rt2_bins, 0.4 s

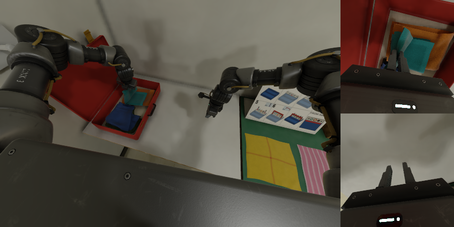R 527 -152 897, 11 3 -99, 98 -17 10, 30. L 620 388 922, 28 28 -92, -2 -95 -30, 7. Base. Head 10 58. Camera 118 12 1498, 52 9 -85, 17 -98 0

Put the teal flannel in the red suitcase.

0 128 128 128 128 128 128 186 125 104 107 108 128 132 244 128 128 128 128 128
